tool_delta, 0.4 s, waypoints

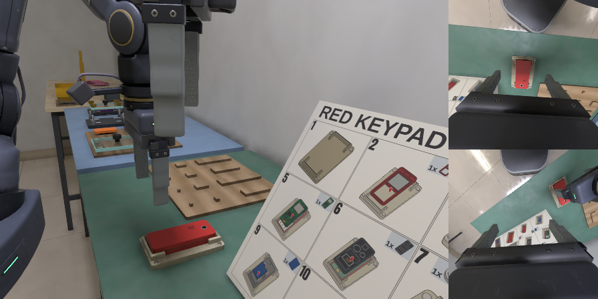R -37 49 274, 0 100 0, 0 0 100, 110. L -109 203 445, 1 100 0, -47 1 88, 96. Base. Camera 336, 1 31 95, 100 -3 0

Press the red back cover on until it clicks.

R500500500500500500500 L500500500499501501514 B500500500
